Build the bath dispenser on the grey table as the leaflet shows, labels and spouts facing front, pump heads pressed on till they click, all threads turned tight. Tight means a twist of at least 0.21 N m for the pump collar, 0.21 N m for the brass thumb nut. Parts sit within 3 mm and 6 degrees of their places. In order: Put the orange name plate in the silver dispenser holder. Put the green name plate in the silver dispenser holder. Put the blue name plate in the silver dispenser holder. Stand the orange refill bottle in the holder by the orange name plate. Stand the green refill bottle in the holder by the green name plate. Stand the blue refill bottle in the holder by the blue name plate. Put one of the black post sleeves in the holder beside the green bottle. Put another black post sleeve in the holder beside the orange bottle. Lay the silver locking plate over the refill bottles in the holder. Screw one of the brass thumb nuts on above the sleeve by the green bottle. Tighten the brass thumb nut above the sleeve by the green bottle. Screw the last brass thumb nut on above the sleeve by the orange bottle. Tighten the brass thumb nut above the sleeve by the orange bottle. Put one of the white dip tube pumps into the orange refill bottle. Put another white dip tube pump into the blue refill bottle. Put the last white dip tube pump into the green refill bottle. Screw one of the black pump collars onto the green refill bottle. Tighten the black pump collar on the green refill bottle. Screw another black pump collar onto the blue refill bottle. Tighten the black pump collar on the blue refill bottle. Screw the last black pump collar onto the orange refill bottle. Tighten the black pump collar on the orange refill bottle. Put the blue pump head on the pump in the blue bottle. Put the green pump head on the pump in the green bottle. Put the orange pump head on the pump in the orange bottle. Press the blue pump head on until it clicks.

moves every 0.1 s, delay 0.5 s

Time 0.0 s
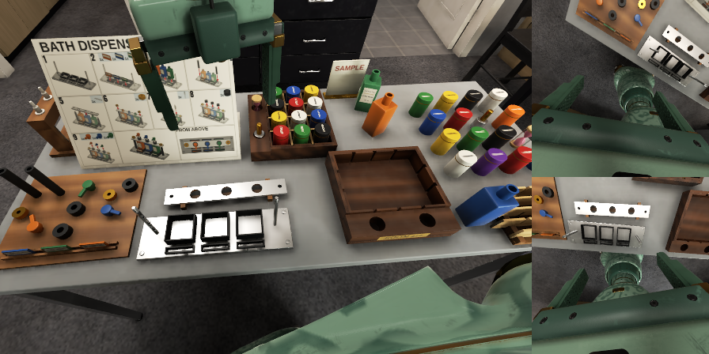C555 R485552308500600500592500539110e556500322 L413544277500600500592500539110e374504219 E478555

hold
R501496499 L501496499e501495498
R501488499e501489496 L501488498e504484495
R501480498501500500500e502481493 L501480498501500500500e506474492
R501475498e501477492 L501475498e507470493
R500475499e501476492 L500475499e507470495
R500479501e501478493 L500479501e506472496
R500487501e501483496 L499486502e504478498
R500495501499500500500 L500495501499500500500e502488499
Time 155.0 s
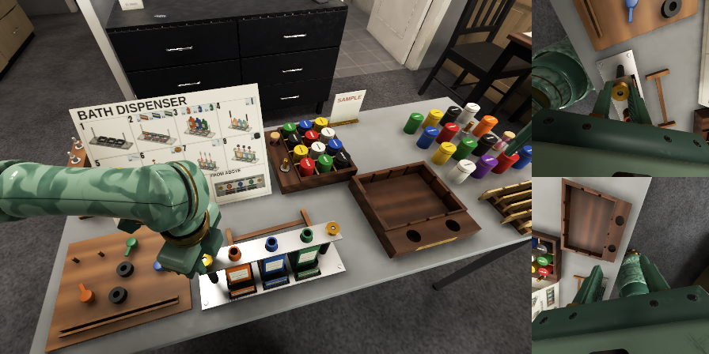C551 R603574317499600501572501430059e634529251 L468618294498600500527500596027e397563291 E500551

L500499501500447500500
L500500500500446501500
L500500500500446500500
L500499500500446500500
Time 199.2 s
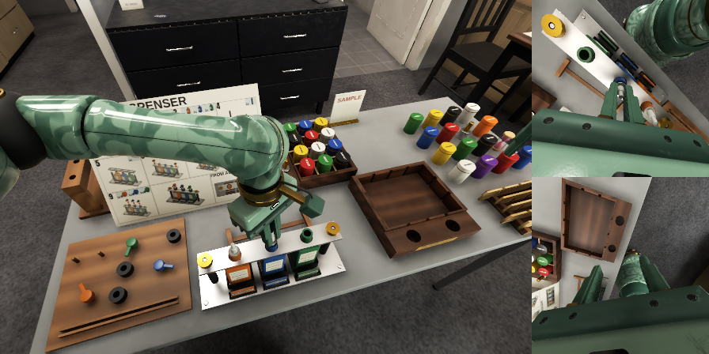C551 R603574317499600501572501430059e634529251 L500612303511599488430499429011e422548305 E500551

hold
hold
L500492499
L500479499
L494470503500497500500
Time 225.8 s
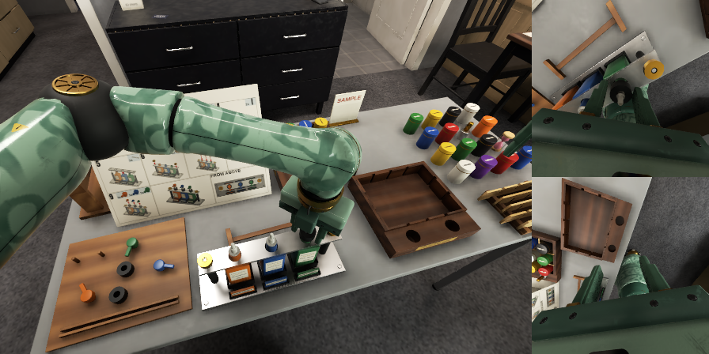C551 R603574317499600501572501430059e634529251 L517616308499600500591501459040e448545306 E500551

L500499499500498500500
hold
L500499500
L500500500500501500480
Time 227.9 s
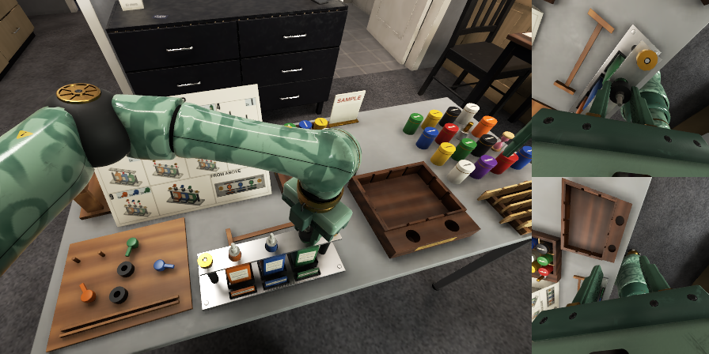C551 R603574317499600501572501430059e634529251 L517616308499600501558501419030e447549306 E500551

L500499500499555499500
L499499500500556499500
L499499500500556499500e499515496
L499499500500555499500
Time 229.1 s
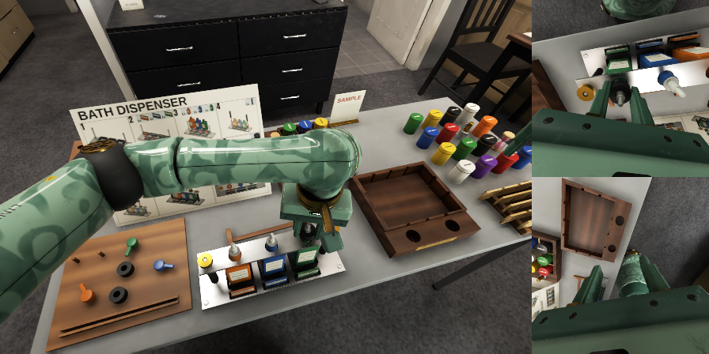C551 R603574317499600501572501430059e634529251 L517616308499600500403499523030e446566302 E500551

L500498500501552500500
L500498500500533500500e503508495
L500498500500513500500
hold
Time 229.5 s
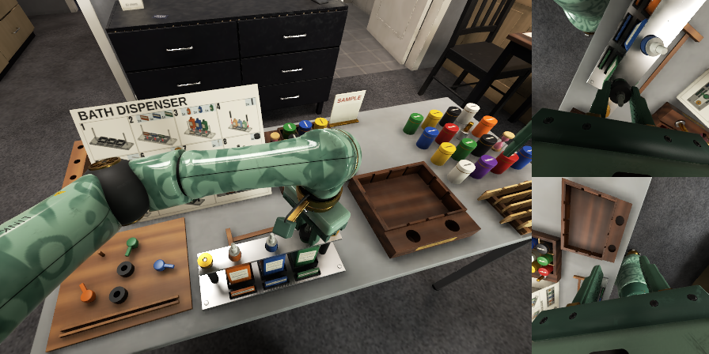C551 R603574317499600501572501430059e634529251 L517616308499600499449500586030e447572299 E500551

hold
L500498500501500500510
hold
L500500499500496500500
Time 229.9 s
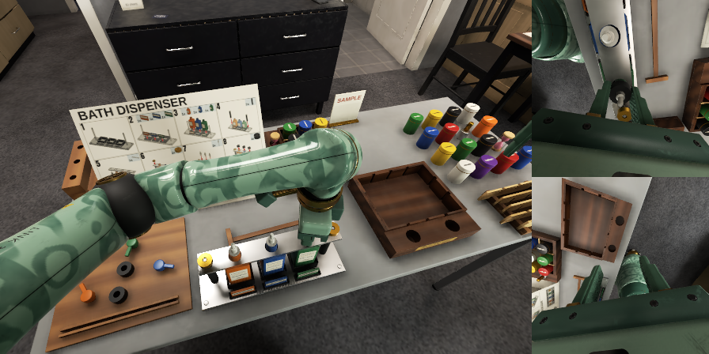C551 R603574317499600501572501430059e634529251 L517617308499600499515501599030e448576297 E500551

L500500499499477500500
L499500500499457500500
L499500500500447501500
L500500499500445501500e498488506
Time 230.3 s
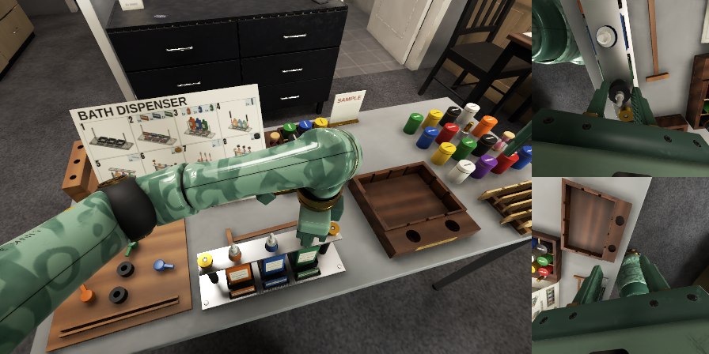C551 R603574317499600501572501430059e634529251 L517616308499600500517500598040e448577296 E500551

L500499499500445500500
L500499499500445500500
L500500499499445501500
L500500500499445501500e499489505
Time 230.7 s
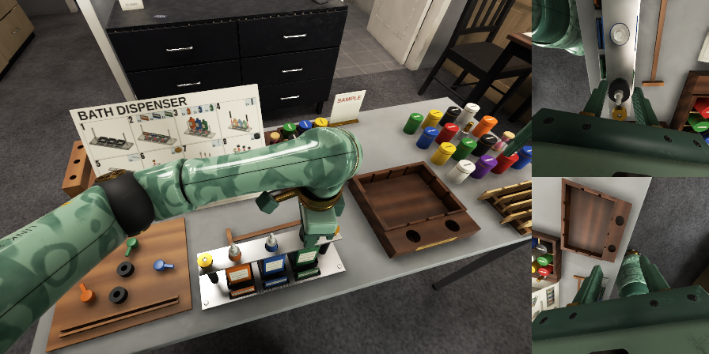C551 R603574317499600501572501430059e634529251 L517616308499600499486500599040e448574298 E500551

L500499500500445500500
L500499499500445500500
L500499499499444500500
L499500500499444501500
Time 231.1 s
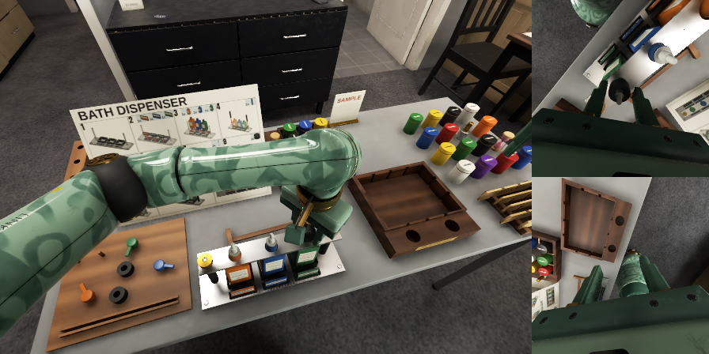C551 R603574317499600501572501430059e634529251 L517616308499600500419499559040e446569301 E500551

L499500500499445501500e500488503
L500499499500445501500
L500499499500445501500
L500500499499445501500
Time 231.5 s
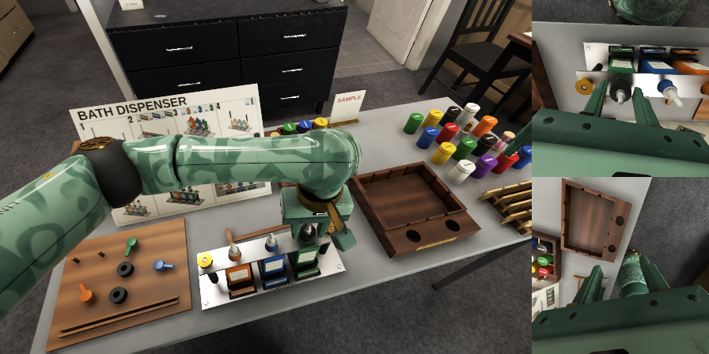C551 R603574317499600501572501430059e634529251 L517616308499600500402499482040e446563303 E500551

L500500500499445500500
L500499500500445500500e500489502
L499499499500445501500
L499499499500445501500
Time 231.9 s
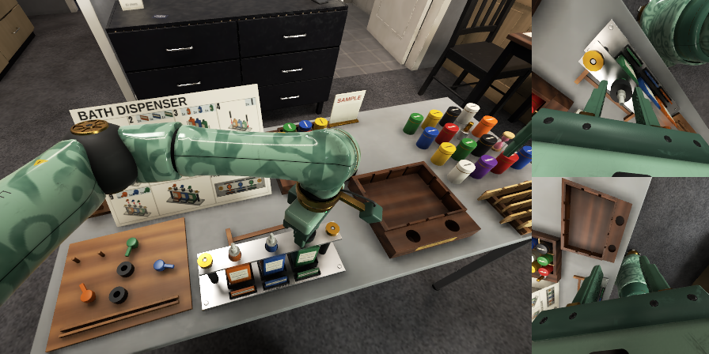C551 R603574317499600501572501430059e634529251 L517616308499600500445500416040e446558304 E500551

L500499499500445500500
L500500499499445500500
L500500500499445500500
L500499500500445501500
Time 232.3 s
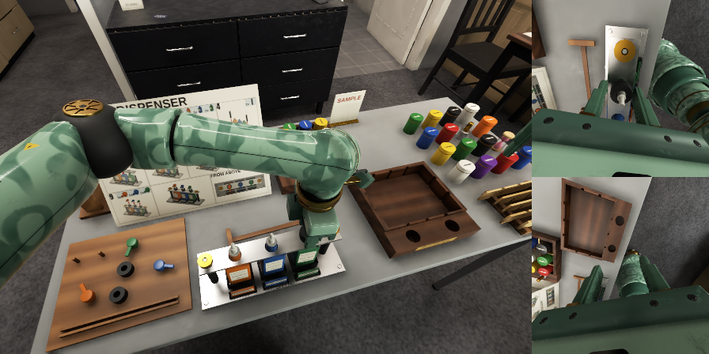C551 R603574317499600501572501430059e634529251 L517616308499600500522500403040e446552306 E500551

L500499499500445501500
L499500499500449500500e503489500
L499500500500467500500
hold
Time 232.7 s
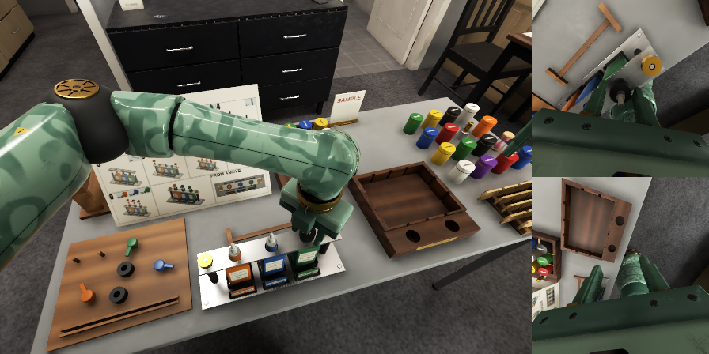C551 R603574317499600501572501430059e634529251 L517616308499600500586501448040e447546306 E500551

L500499499499498500500
hold
hold
hold
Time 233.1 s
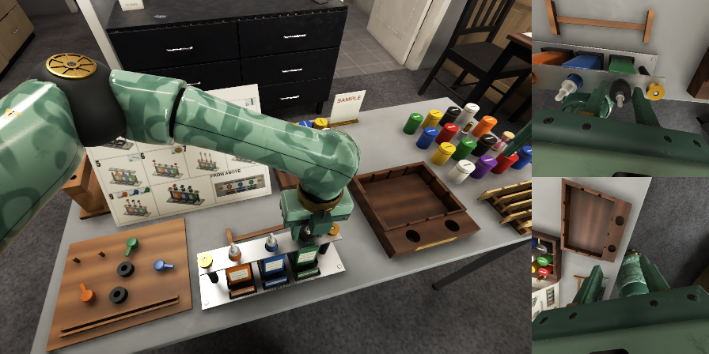C551 R603574317499600501572501430059e634529251 L517616308499600500597501524040e449540306 E500551

hold
hold
hold
hold
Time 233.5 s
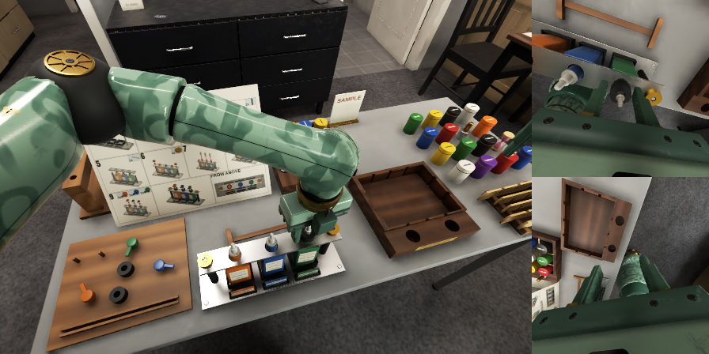C551 R603574317499600501572501430059e634529251 L517616308499600499594501535040e449539306 E500551

L500499499501500500480
hold
L500500499500500500500
hold
L500500500500512500500
L500500500500534500500
L500500499500549499500
L500500499500554499500
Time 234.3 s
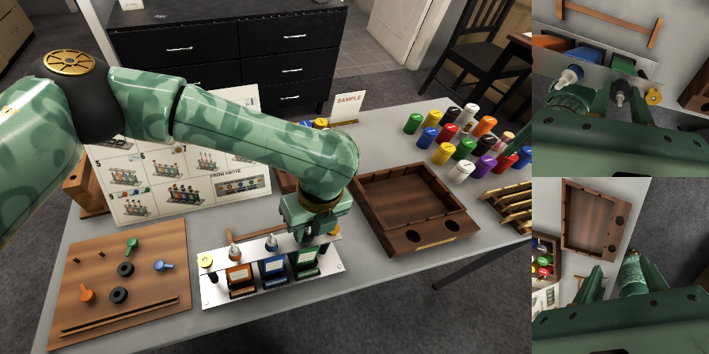C551 R603574317499600501572501430059e634529251 L517616308499600500594501535031e450539306 E500551

L500500499500555499500
L500500500500556499500
L501499500500555499500
L501499499500555499500e496519498
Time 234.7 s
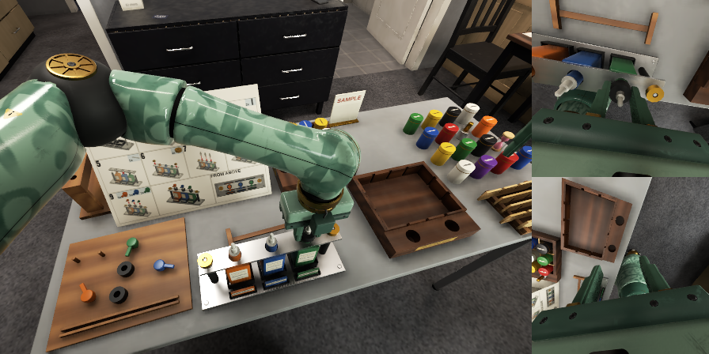C551 R603574317499600501572501430059e634529251 L517616308499600500599501514031e449541306 E500551

L500499499499555499500
L500499499499556499500
L500499499500555499500
L500499499500555499500
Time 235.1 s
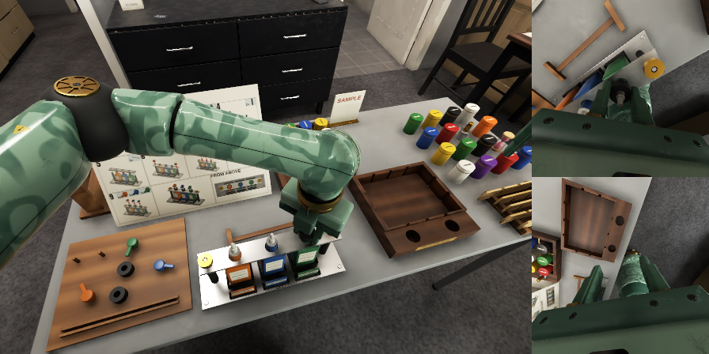C551 R603574317499600501572501430059e634529251 L517616308499600500579501439031e448547306 E500551

L500499499500555499500
L500499500500556499500
L500499500500555499500e500516496
L500499500500555499500
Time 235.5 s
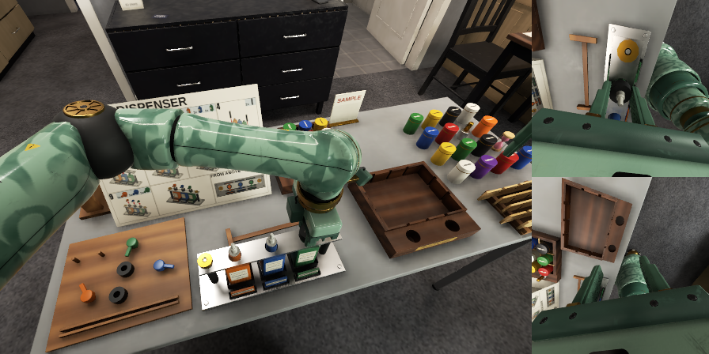C551 R603574317499600501572501430059e634529251 L517616308499600500510500401031e446553305 E500551

L500499499500555499500
L500499499500555499500
L500499499500555499500
L500499500500556499500e501515494
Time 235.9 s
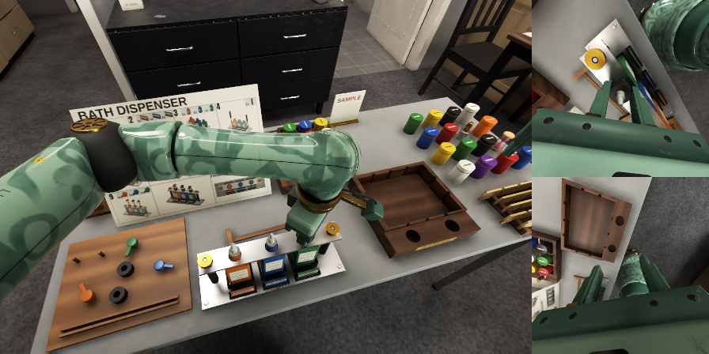C551 R603574317499600501572501430059e634529251 L517617308499600500435499424031e446559304 E500551

L500499500500556499500
L500499500500555499500
L500499499500555499500
L500499499500555499500e502514493
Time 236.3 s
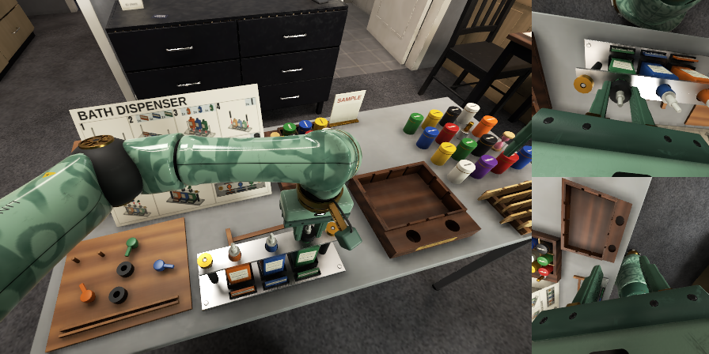C551 R603574317499600501572501430059e634529251 L517617308499600499400499493031e446564302 E500551

L500499499500555499500
L500498499500555499500
L500498500500543499500
L500498500500522499500
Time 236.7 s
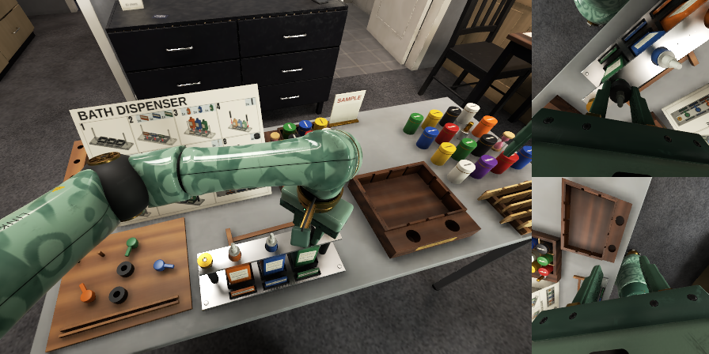C551 R603574317499600501572501430059e634529251 L517617308498600500426499568031e447570300 E500551

hold
hold
L500498499500500500510
L500498499500500500509
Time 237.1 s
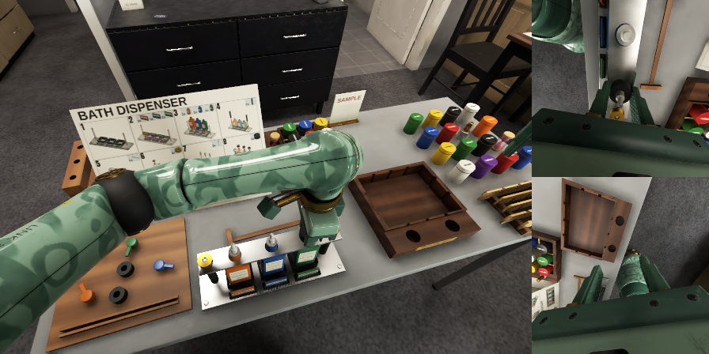C551 R603574317499600501572501430059e634529251 L517617308498600500497500600031e448575297 E500551

hold
hold
L499500500500497500500
L500500500500479500500
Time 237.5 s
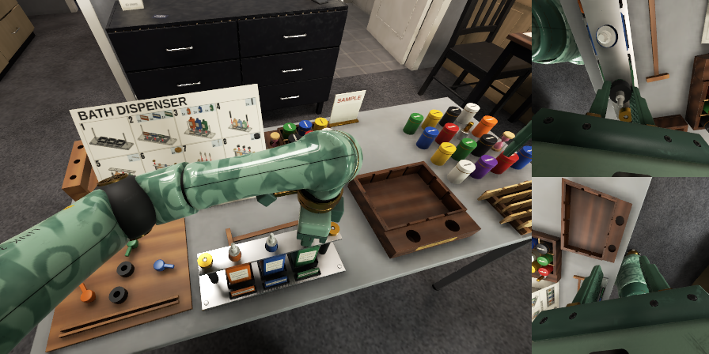C551 R603574317499600501572501430059e634529251 L517617308499600500517500599031e448576297 E500551

L500500500500460500500e498494504
L500500499499450500500
L499500499499448500500
L500499500500447501500
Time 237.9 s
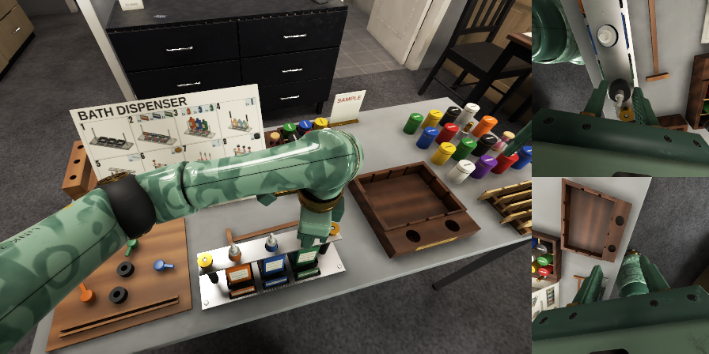C551 R603574317499600501572501430059e634529251 L517617308499600500517500599040e448576297 E500551

L500499499500448501500e499489505
L500499499500448500500
L500500499500448500500
L500500500499448501500
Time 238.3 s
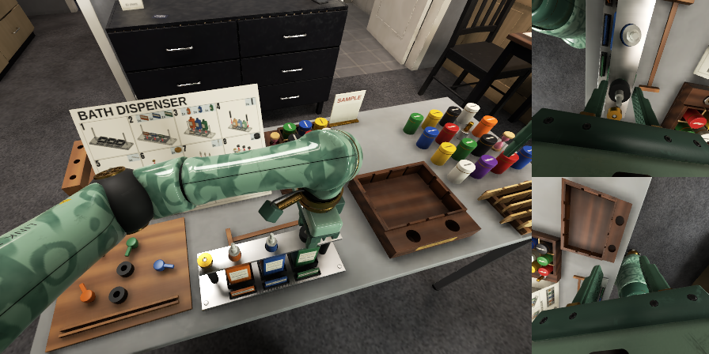C551 R603574317499600501572501430059e634529251 L517617308499600500469500595040e447573298 E500551

L500499500499448501500
L500499500500448500500e499490503
L499500499500448500500
L499500499500448500500
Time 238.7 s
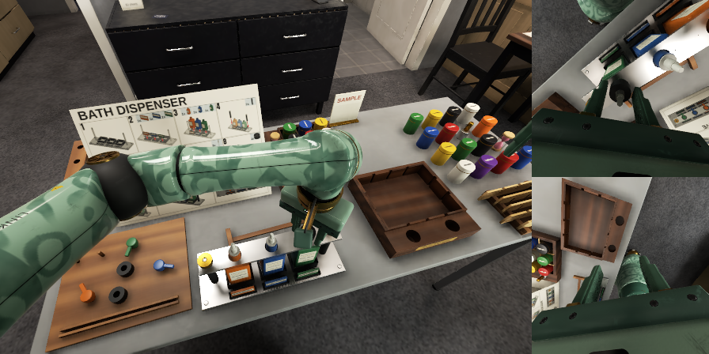C551 R603574317499600501572501430059e634529251 L517617308499600500412499547040e446568301 E500551

L500500499499448501500
L500499500499447501500
L500499500500448501500
L500499499500448501500e501490503
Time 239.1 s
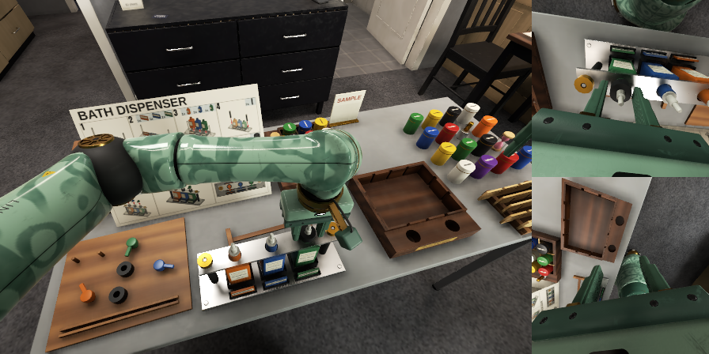C551 R603574317499600501572501430059e634529251 L517617308499600500403499474040e446563303 E500551

L500499499499448500500
L500500500499448500500
L499500500500448501500
L500499499500448501500
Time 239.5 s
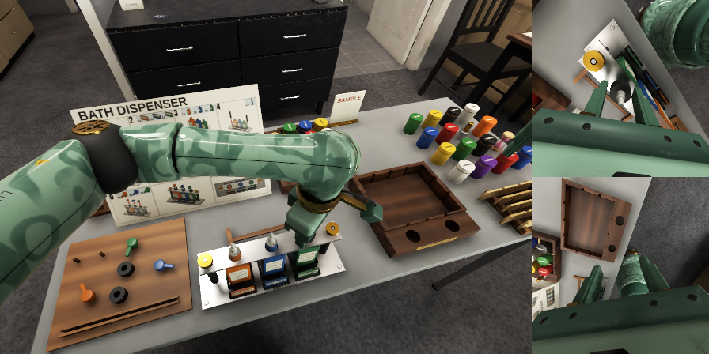C551 R603574317499600501572501430059e634529251 L517617308499600500448499414040e446558304 E500551

L500499499500451500500
L500500499500469500500
L499499500500488500500
L499499500
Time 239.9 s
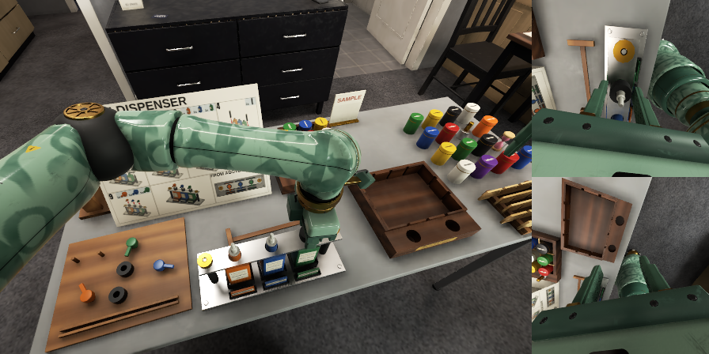C551 R603574317499600501572501430059e634529251 L517617308499600500522500402040e446553305 E500551

hold
L500500499500501500481
hold
hold
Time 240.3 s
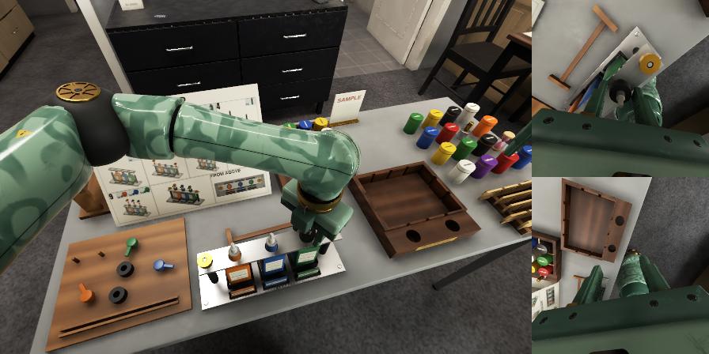C551 R603574317499600501572501430059e634529251 L517617308499600500576501435040e447547306 E500551

hold
L500500500500503500500
L500500500500521500500
L500500500500542499500
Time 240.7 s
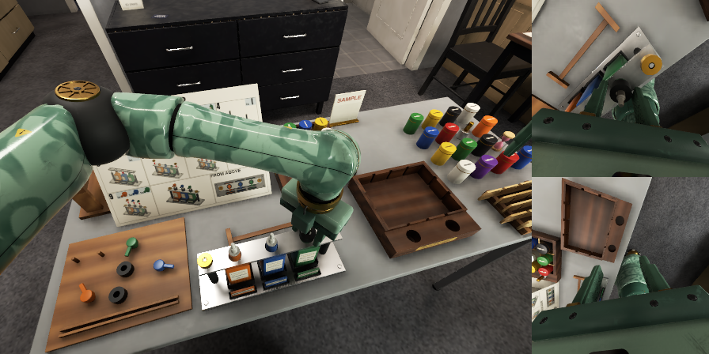C551 R603574317499600501572501430059e634529251 L517616308499600500577501436035e447547306 E500551

L500500500500552499500e496517498
L500500500500553499500
L500500499500553499500
L501500499500554499500
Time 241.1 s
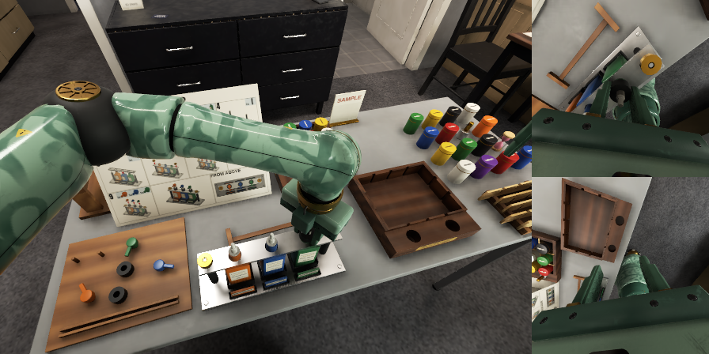C551 R603574317499600501572501430059e634529251 L517617308499600500576501435030e447547306 E500551

L501500499500554499500
L500499499500554499500e498516496
L500499499500554499500
L500499499500554499500
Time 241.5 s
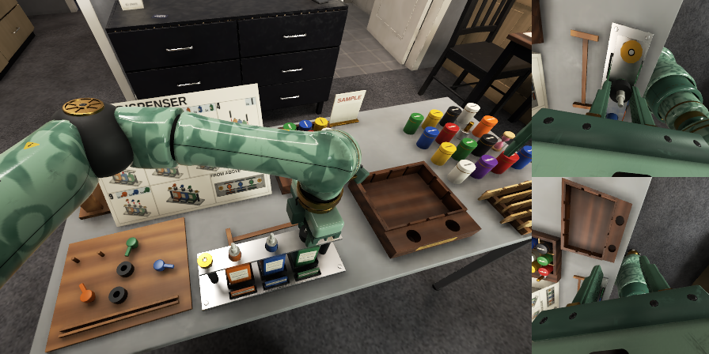C551 R603574317499600501572501430059e634529251 L517617308499600500519500402030e447553305 E500551

L500499499500554499500
L500499499500554499500
L500499499499553499500
L500499499499554499500e501515494
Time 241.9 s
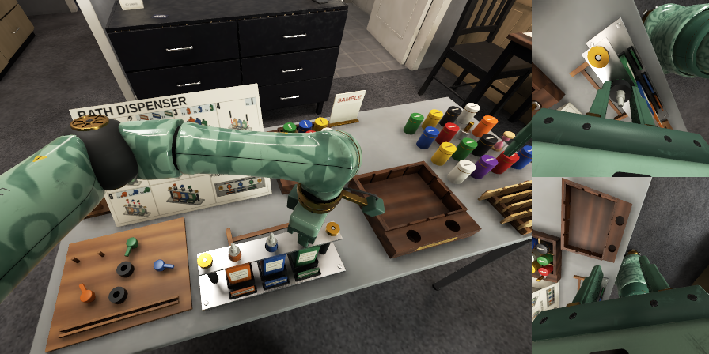C551 R603574317499600501572501430059e634529251 L517617308499600500444499417030e446558304 E500551

L500499499500554499500
L500499499500552499500
L500499499499545499500
L500499500499536499500
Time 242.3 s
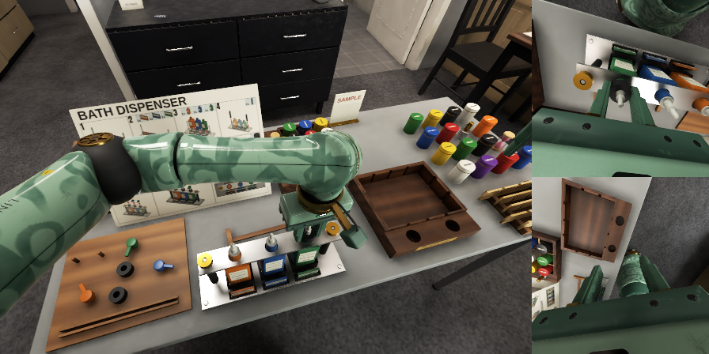C551 R603574317499600501572501430059e634529251 L517617308499600500402499481030e446563303 E500551

L500499499499522499500
hold
hold
hold
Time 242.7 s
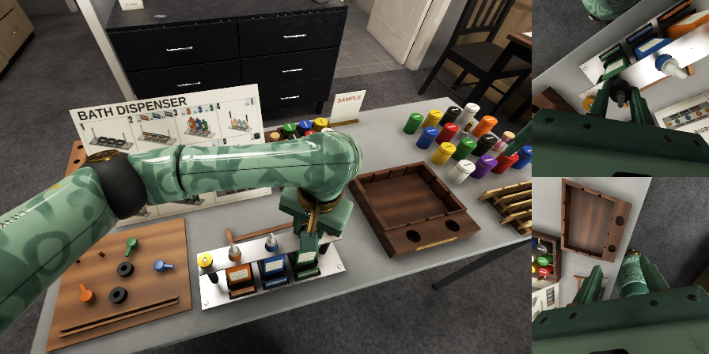C551 R603574317499600501572501430059e634529251 L517617308498600500417499555030e447569300 E500551

L500499499500502500511
hold
hold
hold
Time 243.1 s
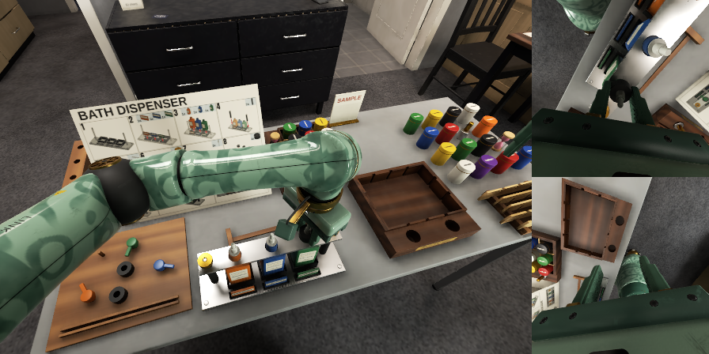C551 R603574317499600501572501430059e634529251 L517617308499600500439500579030e447571300 E500551

hold
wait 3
L499493500
L499479500500499500500
L492468499500489500500
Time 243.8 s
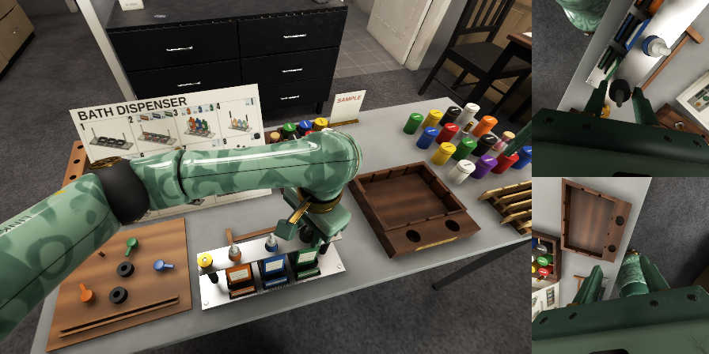C551 R603574317499600501572501430059e634529251 L517617308499600500440499580041e447571300 E500551

L480465498500473500500e480469513
L470471497500459500500e470468511
L465481496499452500500e465471508
L463490496499449501500e463474504
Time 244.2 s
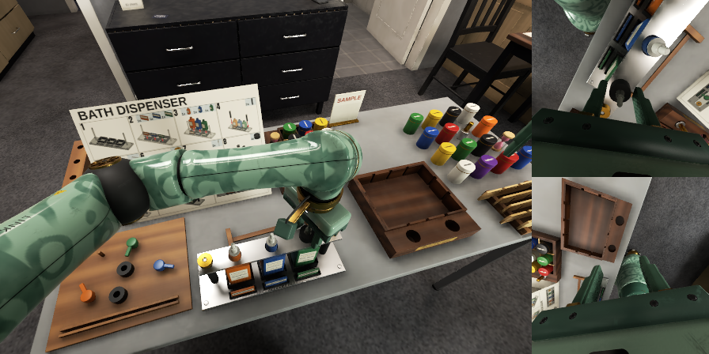C551 R603574317499600501572501430059e634529251 L517616308499600499440500580041e447570300 E500551

L463496497499449501500e463479501
L463498497499448501500e463481498
L463501496499448500500
L463503496499449500500
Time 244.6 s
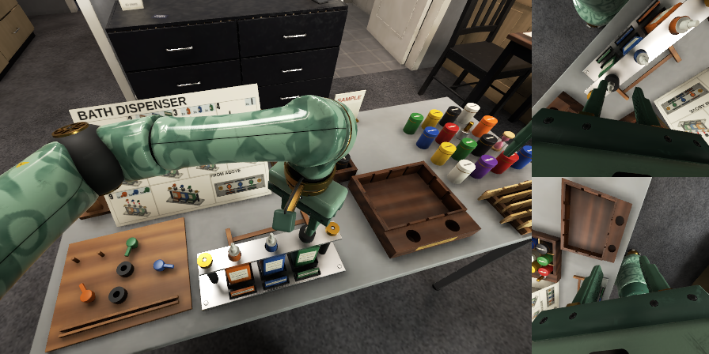C551 R603574317499600501572501430059e634529251 L511603307500600501417500556041e439558305 E500551

L463505497499449501500
L463506497499449501500
L463507497500449501500
L463508497500449501500e466494484
